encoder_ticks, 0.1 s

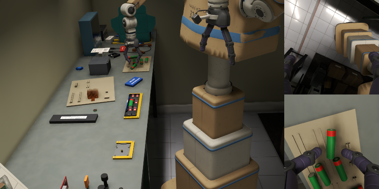R joints 79 95 -115 99 -53 -4 140, 181 -583 51, 1 0 -100, 67 -74 0, 34, tips 0 -26 146, 0 25 146. L joints 155 47 -121 134 -75 43 -99, 259 303 375, 0 0 -100, 0 -100 0, 126, tips 0 75 146, 0 -74 147. Torso joints 626. Base. Camera 853 1051 730, -35 -81 -46, -90 43 -8
2942,3130,737,3170,1446,2000,3638,34,0,-26,146,0,25,146,3815,2584,668,3577,1189,2540,920,126,0,75,146,0,-74,147,626,0,0,2048

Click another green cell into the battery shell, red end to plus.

2932,3120,726,3164,1467,2000,3640,25,0,-21,146,0,21,146,3814,2583,668,3577,1189,2540,919,126,0,75,146,0,-74,147,626,0,0,2048
